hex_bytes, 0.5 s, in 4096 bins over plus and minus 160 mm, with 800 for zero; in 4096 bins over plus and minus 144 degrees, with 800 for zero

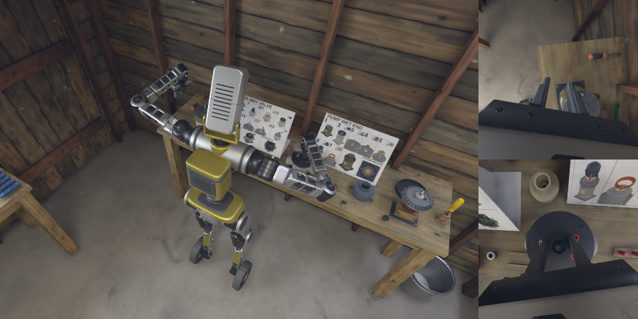R 405 1224 1132, 9 93 37, 97 0 -23, 43. L -340 1039 1450, -25 93 28, 75 0 66, 32. Base. Camera 1352, 2 75 67, 100 -2 0

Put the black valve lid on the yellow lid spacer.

7CE806887800800800B29800800800800800800B5C800800800
